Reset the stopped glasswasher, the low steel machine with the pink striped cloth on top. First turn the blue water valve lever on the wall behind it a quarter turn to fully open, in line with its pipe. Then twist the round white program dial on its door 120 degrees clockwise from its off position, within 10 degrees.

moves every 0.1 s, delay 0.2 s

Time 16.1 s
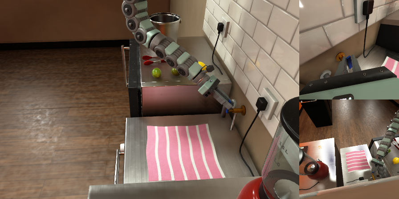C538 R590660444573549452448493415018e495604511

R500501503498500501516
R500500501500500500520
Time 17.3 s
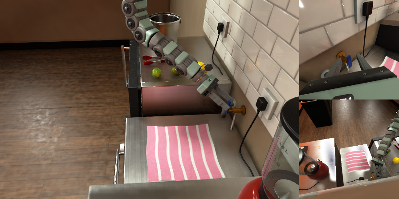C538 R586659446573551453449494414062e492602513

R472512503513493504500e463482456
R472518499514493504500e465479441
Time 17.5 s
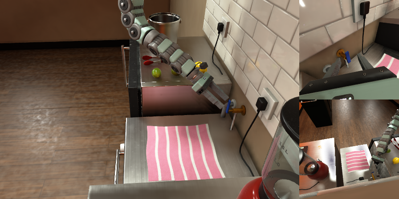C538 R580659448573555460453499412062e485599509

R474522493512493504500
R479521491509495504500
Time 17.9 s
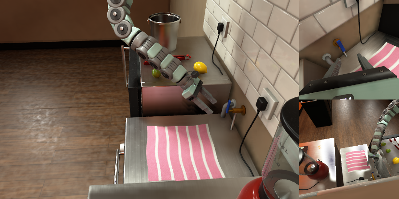C538 R570667446573565477461511409062e473590483

hold
hold
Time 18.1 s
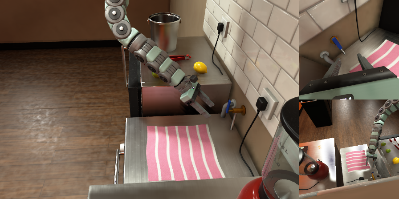C538 R569668445572566479462512408062e473589479

hold
B498499501
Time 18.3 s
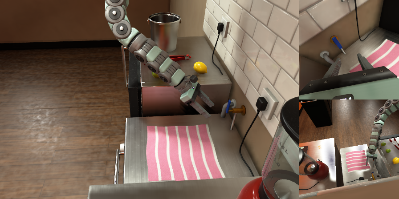C538 R569668445572566479462512409062e473589479

B493497503
B487495506
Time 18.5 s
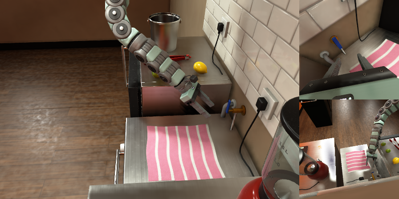C538 R569668445572566479462512409062e473589480

B480492509
B473489513
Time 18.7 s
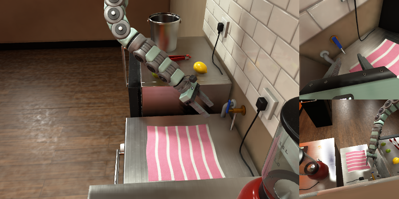C538 R567668445572566479462512408062e472589479

B466485516
B460483519
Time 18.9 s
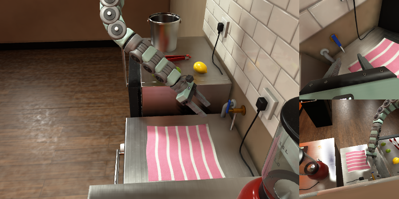C538 R562668446573566480464512408062e465589478

B455481521
B450479523
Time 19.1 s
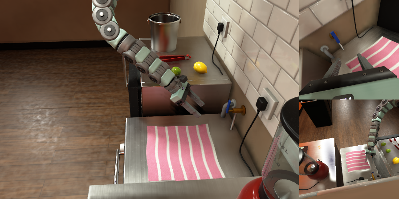C538 R556668446573566482466512407062e461589477

B446477525
B443475527
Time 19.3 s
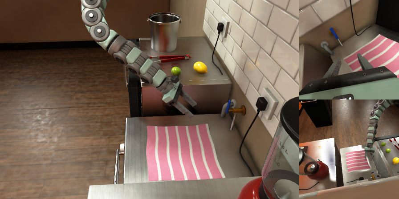C538 R545668446574566485470512405062e446589472

B440474529
B437472530
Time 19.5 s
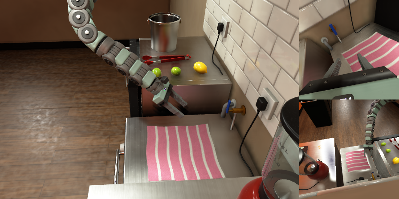C538 R536668446574566487473512405062e440589470

B435472530
R500500499 B435471531
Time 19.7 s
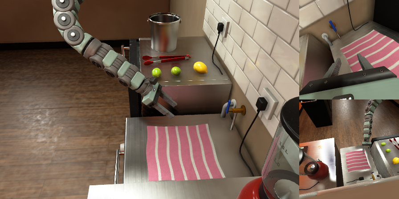C538 R525668445575566491477512403062e428589465

B435471531
B435472531
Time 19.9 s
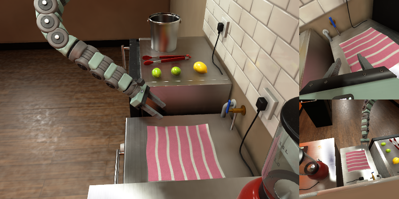C538 R509668443575566495483512402062e408589456

B436473530
B439474529
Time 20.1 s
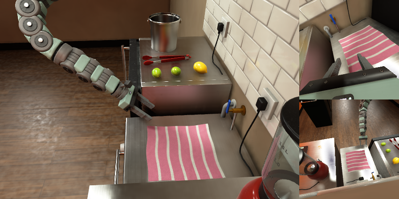C538 R500668441575566498486512402062e401589452

B442475527
B445476526
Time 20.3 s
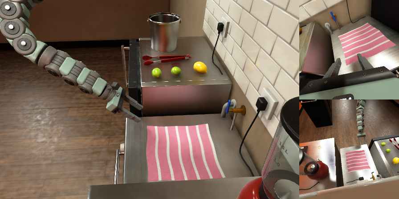C538 R484668438575566502492512401062e383589442

B449478524
B454480521
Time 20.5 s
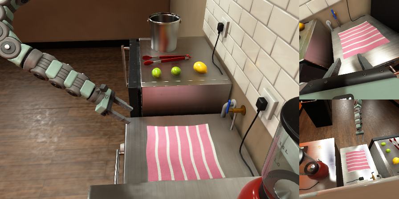C538 R474668435575566505496512401062e372589435

B460483519
B466485517
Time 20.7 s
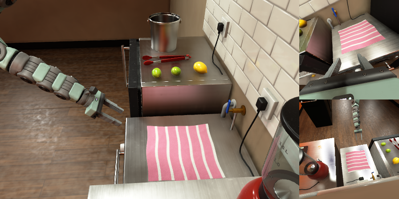C538 R467668433575566507498512401062e368589431

B471488514
B478491510
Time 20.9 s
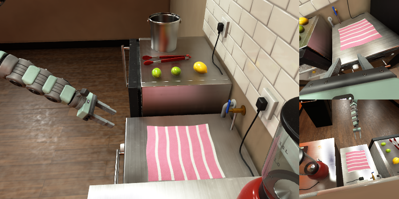C538 R459668431575566510502512401062e358589423

B485494507
B492497504
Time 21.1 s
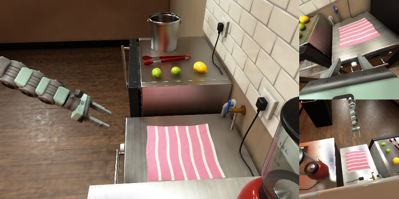C538 R454668429574566511503512401062e353589420

hold
hold
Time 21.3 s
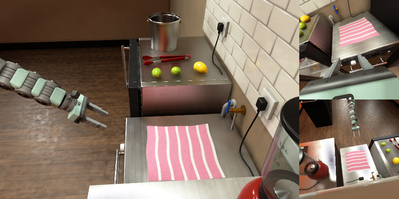C538 R453668428574566511504512401062e352589419

hold
hold
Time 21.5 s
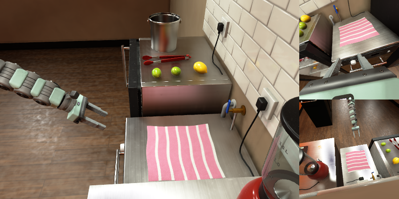C538 R453668429574566511504512401062e352589419

hold
R500502500
R500507500e500507500
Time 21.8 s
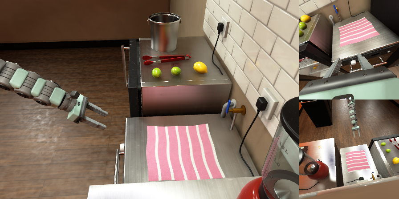C538 R453668429574566511504512401062e352589419

R500513500e500514500
R500519500e500520500
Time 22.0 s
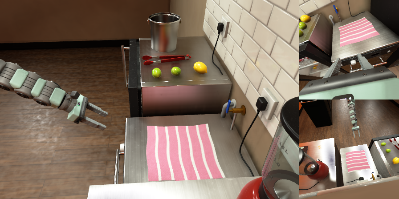C538 R453669428574566511504512401062e352590419

R500523500e500523500
R500527500e501526499
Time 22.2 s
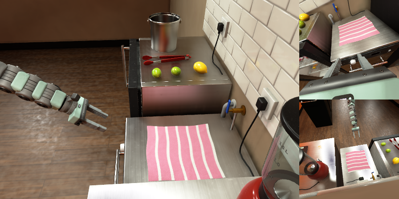C538 R453673428574566511504512401062e352594419

R500528500e501526499
R500525500e501524500
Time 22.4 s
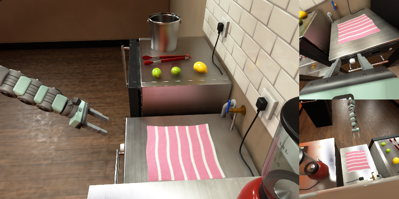C538 R453679428574566511504512401062e352600419

R500521501e500521501
R500520500e500520500
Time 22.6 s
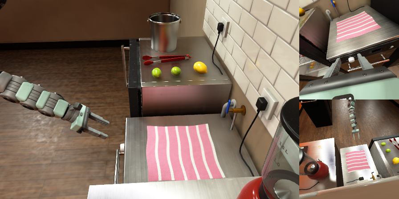C538 R453685428574566511504512401062e352605418

R500522500e500522500
R500523500e500523500
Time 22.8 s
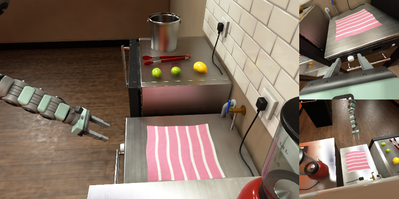C538 R453688429574566511504512401062e352607419

R500522500e500522500
R500522500e500522500
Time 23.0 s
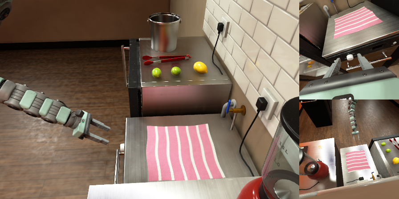C538 R453694429574566511504512401062e352614418

R500522500e500522500
R500522500e500522500
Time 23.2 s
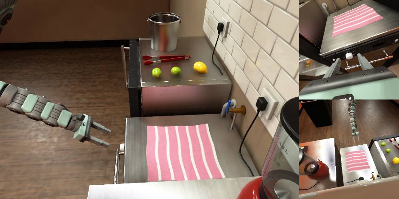C538 R453698428574566511504512401062e352618418

R500522500e500522500
R500522500e500522501
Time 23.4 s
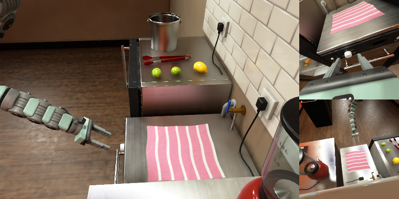C538 R453703429574566511504512401062e352623418

R500521500e500521501
R500519500e499519500
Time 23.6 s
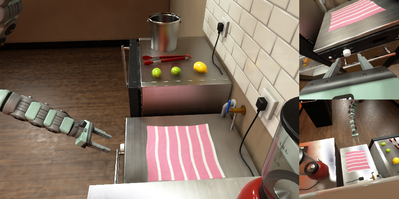C538 R453708429574566511504512401062e352628419

R500519500e499520500
R500518500e498520501
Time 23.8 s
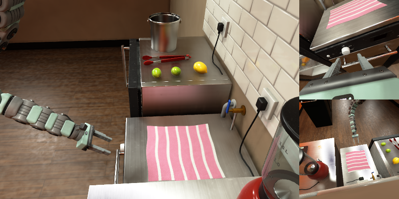C538 R453712429574566511504512401062e352632419

R500513500e499516501
R500507500e499508500
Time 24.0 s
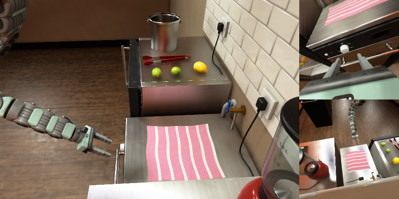C538 R453716429574566511504512401062e352636419

Re500502499
hold
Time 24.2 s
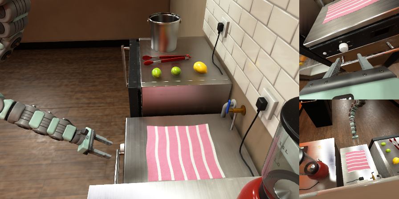C538 R453717429574566511504512401062e352638419

hold
R500501500
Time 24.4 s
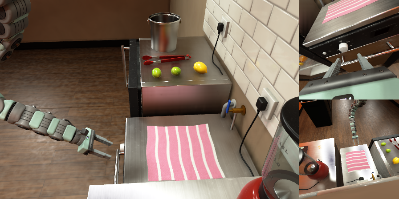C538 R453717428574566511504512401062e352638419

hold
hold
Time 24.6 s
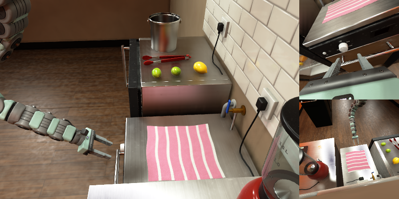C538 R453717428574566511504512401062e352638419

R500501503499499496500
R499502504499499492500
R498502503498499490500
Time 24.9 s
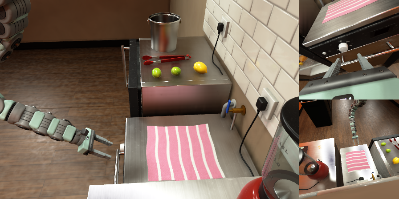C538 R453717429575565511504512401062e352638418

R499501502497500489500
R500501503497500488500
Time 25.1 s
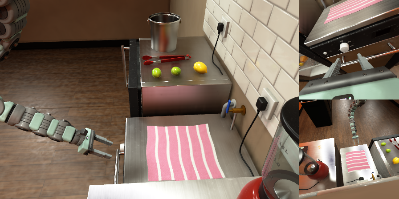C538 R453718430579560512506511401062e352639413

R501501502496500486500e500517494
R502500502495500484500
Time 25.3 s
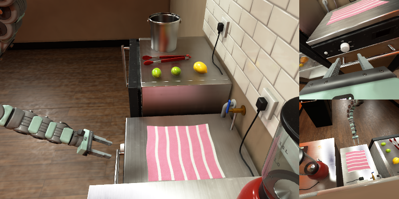C538 R453718430582556511507509401062e352640411

R502501504495500483500
R505499505496500482500
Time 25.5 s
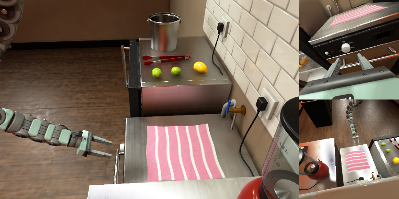C538 R453718430588546510509505400062e353645409

R508499504496500482500
R509499504495501482500
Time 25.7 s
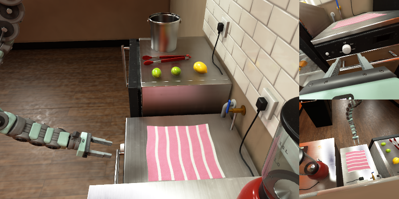C538 R454718431593535509509501400062e355650410

R511499503495501483500
R513499503495502484500
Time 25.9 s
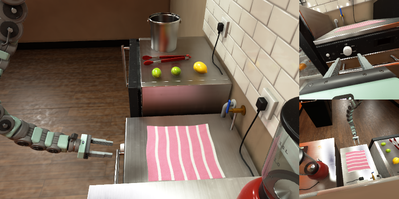C538 R456717431597523509510497401062e358655413

R516498502496502487500
R519499502497502491500
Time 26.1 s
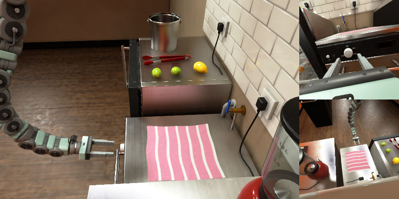C538 R457717432599514509509494401062e360658416

R522499500
R521500500
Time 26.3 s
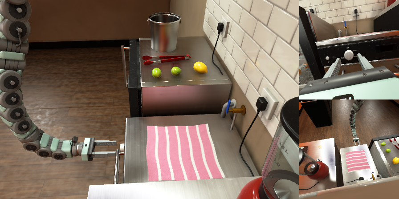C538 R460717433600504508508490401062e366662422

R514501499500501500500
hold
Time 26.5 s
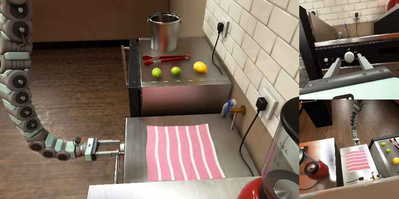C538 R466716433600500507507489401062e372665426

hold
R500500500500500500460
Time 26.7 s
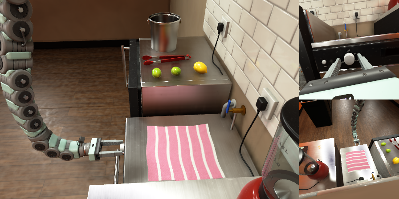C538 R468716433600500507507489401062e374665427

R500500500500500500460
R501500500500500500460
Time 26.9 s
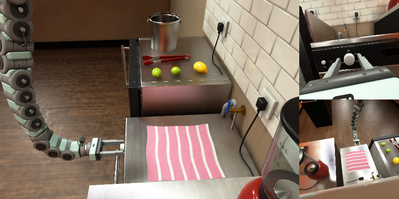C538 R468716433600500506506489401062e374665427

R500500500500500500460
R500500500500500500460
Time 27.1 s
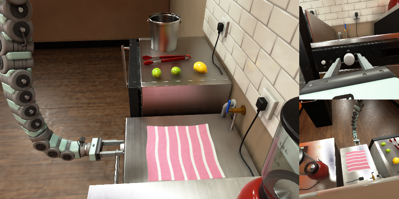C538 R468716433600500507507489401053e374665427

R500500500500500500460
hold
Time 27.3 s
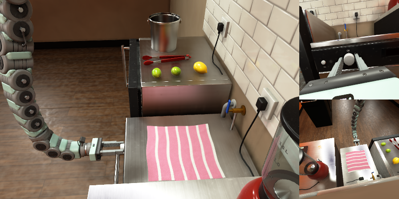C538 R468716433600500507507489401039e374665427

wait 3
R500501500515500501500
R500501500532500502500
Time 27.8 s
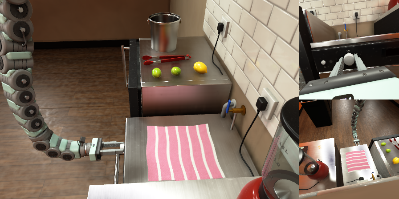C538 R468716433600500507507489401039e374665427

R500501500545500503500
R500501500552500503500
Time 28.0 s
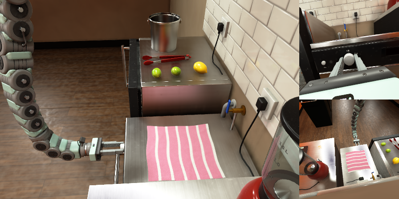C538 R468716433600500507507502400039e374665426

R500501500555500503500
R500501501556500503500
